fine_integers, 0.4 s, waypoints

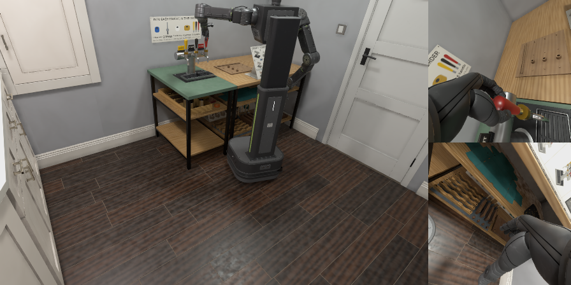R 163 -299 660, -7 -19 -98, 99 13 -10, 81, tips 13 -10 103, 18 89 104, 3 90 105, -11 90 102, -24 88 86. L 572 344 1079, -2 2 -100, -90 44 3, 21, tips 14 -22 104, 20 -56 105, 5 -57 104, -8 -33 52, -17 -33 47. Base. Camera -1683 953 1515, 80 -26 -55, -28 -96 5
16324,-29884,65993,20030,23139,-2887,8060,1265,-1045,10327,1770,8905,10425,335,8966,10526,-1050,8997,10215,-2363,8790,8573,57193,34358,107949,16541,-26612,-453,2123,1368,-2223,10447,2042,-5561,10513,486,-5652,10439,-823,-3348,5165,-1735,-3313,4651,0,0,0

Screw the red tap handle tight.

16326,-29873,66000,20037,23146,-2882,8060,1252,-1034,10329,1776,8898,10428,330,8961,10529,-1056,8989,10218,-2367,8783,8577,57530,34195,108008,2348,-31287,-59,662,1399,-4491,9657,1797,-4426,10210,466,-4732,10102,-822,-3346,4936,-1741,-3314,4416,-6,-2,4
